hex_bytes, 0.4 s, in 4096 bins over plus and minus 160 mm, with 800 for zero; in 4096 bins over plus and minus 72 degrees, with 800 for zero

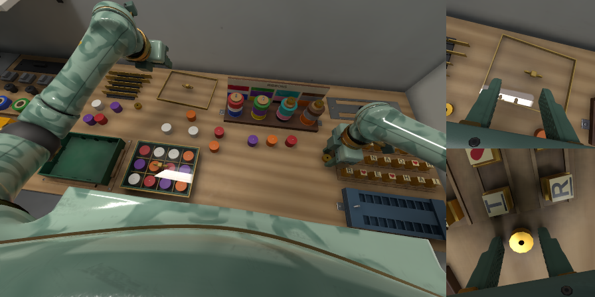R 355 549 232, -1 100 -1, -14 -1 -99, 42. L -199 387 485, 9 82 57, 99 -1 -14, 47. Base. Camera 568, 0 90 43, 100 0 0

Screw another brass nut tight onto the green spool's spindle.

80280083A8008008009D380080080080080080092B800800800
